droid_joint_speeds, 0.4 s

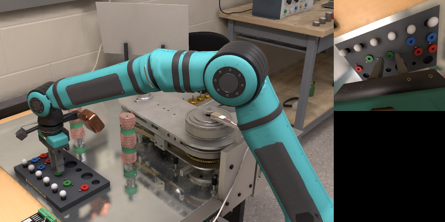R joints 38 26 85 0 69 117, 719 -506 53, 0 0 -100, 43 -90 0, 31. Base. Camera 638 534 730, -22 -87 -45, -97 25 0

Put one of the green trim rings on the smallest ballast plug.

[0.00, 0.01, 0.04, 0.00, -0.05, 0.00, 0.72, 0.000, 0.000, 0.000]
